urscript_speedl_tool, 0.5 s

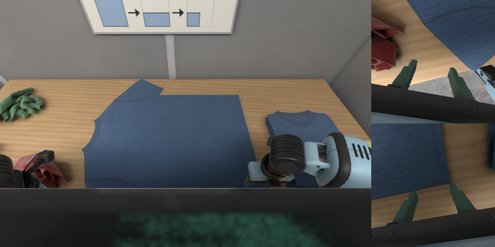R 236 574 196, 0 100 0, 100 0 -1, 63. L -369 538 136, 5 100 6, 88 -1 -48, 63. Base. Head 0 52. Camera 1432, 0 79 62, 100 0 0

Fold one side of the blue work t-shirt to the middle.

speedl(in_tool([0.000, 0.000, 0.013, 0.01, 0.00, 0.00]), a=5) # right
rq_move(135) # right
speedl(in_tool([0.003, 0.150, 0.070, 0.04, -0.11, -0.57]), a=5) # left
rq_move(136) # left
set_base([0.000, 0.000, 0.000])
set_head([0.00, 0.00])
